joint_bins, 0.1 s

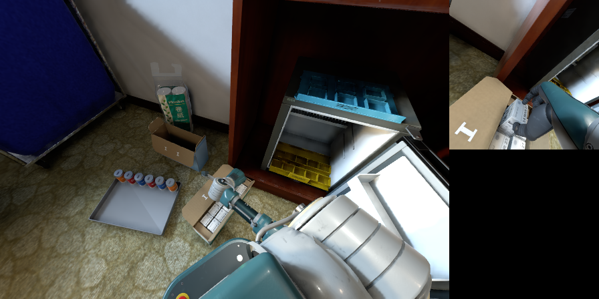R joints -7 14 -15 96 -38 -84 91, 411 -292 185, 8 -21 -98, 33 -92 22, 28, tips 16 16 124, 15 74 125, 7 45 62, -10 42 56, -22 42 51. Torso joints 224. Base. Head -32 52. Camera 115 -42 939, 52 -32 -79, -53 -85 0

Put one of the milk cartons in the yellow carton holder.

127 129 128 138 126 122 123 35 128 128 128 128 128 128 128 128 128 128 128 128 128 128 128 128 128 128 128 128 128
